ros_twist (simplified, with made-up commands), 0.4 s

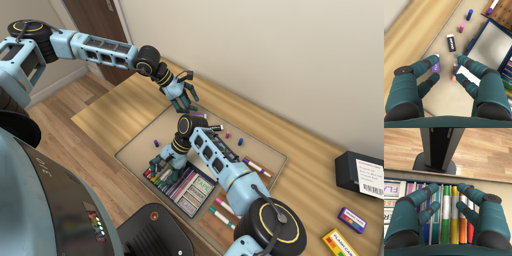R 273 61 832, -62 6 -78, -20 96 22, 29, tips 19 -23 131, 19 22 131, -19 23 131, -19 -23 131. L 509 171 919, 38 -42 -82, -75 -67 0, 30, tips 19 23 131, 19 -23 131, -19 -23 131, -19 23 131. Base. Camera 225 -176 1431, 35 43 -83, 75 -67 -3

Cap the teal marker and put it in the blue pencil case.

right_twist: {linear: {x: 0.017, y: -0.076, z: 0.051}, angular: {x: -0.03, y: 0.13, z: -0.59}}
right_gripper: {position: 0.030}
right_thumb: {thumb_x: 0.000, thumb_y: 0.000, thumb_z: 0.000}
right_index: {index_x: 0.000, index_y: 0.000, index_z: 0.000}
right_middle: {middle_x: 0.000, middle_y: 0.000, middle_z: 0.000}
right_ring: {ring_x: 0.000, ring_y: 0.000, ring_z: 0.000}
left_twist: {linear: {x: 0.020, y: -0.070, z: -0.009}, angular: {x: 0.00, y: -0.01, z: 1.14}}
left_gripper: {position: 0.030}
left_thumb: {thumb_x: 0.000, thumb_y: 0.000, thumb_z: 0.000}
left_index: {index_x: 0.000, index_y: 0.000, index_z: 0.000}
left_middle: {middle_x: 0.000, middle_y: 0.000, middle_z: 0.000}
left_ring: {ring_x: 0.000, ring_y: 0.000, ring_z: 0.000}
cmd_vel: {linear: {x: 0.000, y: 0.000}, angular: {z: 0.000}}
